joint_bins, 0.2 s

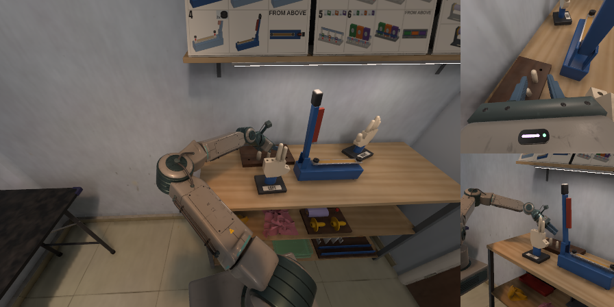R joints -39 74 -82 101 -131 -28 32, 623 -254 151, 22 -79 -57, -96 -27 0, 41. Torso joints 545. Base. Camera 6 130 704, 73 -18 -66, -24 -97 0

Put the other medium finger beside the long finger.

140 134 139 119 131 135 131 95 129 128 128 128
